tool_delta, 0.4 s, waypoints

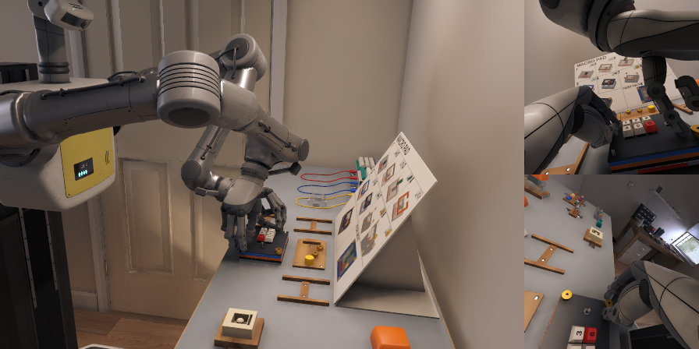R -30 435 871, 0 100 0, -52 0 -85, 14, tips 16 35 135, 26 66 136, 7 65 136, -11 44 70. L 39 445 972, 51 77 -39, -85 53 -6, 0, tips 19 -52 129, 25 -62 135, 7 -64 135, -11 -45 64. Base. Camera 481, 1 30 95, 100 -2 0

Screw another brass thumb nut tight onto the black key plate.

R501500500499500451486t501511498i499492499m500494498r500500501 L498504506499500499500t497508503i499503499m500504499r500500500 B500500500
